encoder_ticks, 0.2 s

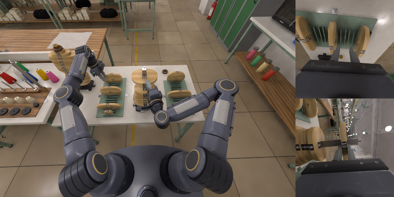R joints 25 76 62 139 -3 -95 10, 468 -14 313, 96 26 0, 0 0 100, 16. L joints 25 80 81 26 97 -95 -90, 675 305 154, 0 -26 -97, 100 0 0, 31. Torso joints 535. Base. Camera 45 -2 789, 56 -2 -83, -3 -100 0
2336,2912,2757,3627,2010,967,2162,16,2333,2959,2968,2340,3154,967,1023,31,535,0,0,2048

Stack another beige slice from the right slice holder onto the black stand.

2342,2971,2648,3606,1898,955,2195,0,2333,2959,2968,2340,3154,967,1023,31,535,0,0,2048
